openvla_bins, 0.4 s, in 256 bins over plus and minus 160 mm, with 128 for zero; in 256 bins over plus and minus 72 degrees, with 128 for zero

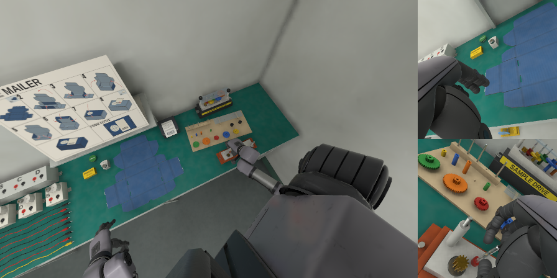R 139 72 900, -4 39 92, -43 -84 34, 10, tips 16 29 109, 22 64 110, 5 43 74, -11 40 66, -27 38 59. L -397 416 613, 0 36 93, 74 62 -24, 96, tips 15 12 123, 26 -105 124, 5 -106 125, -16 -106 122, -40 -102 103. Base. Camera 1727, 0 -36 -93

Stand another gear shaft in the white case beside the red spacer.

100 95 93 129 127 126 25 128 128 128 128 128 128 128 128 128 128 128 128 128 128 128 128 128 128 128 128 128 255 128 128 128 128 128 128 128 128 128 128 128 128 128 128 128 128 128 128
